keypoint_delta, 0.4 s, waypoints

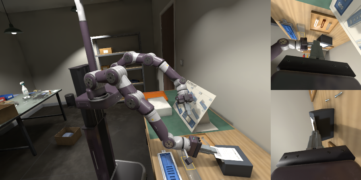R 331 534 506, 95 25 -17, -24 97 5, 0. L 297 444 732, 5 77 -63, 100 -1 7, 0. Base. Camera 618, -4 32 95, 99 11 0

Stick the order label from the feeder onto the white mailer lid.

R500489500498508500500499499 L501501499500499501500499501 B500500500
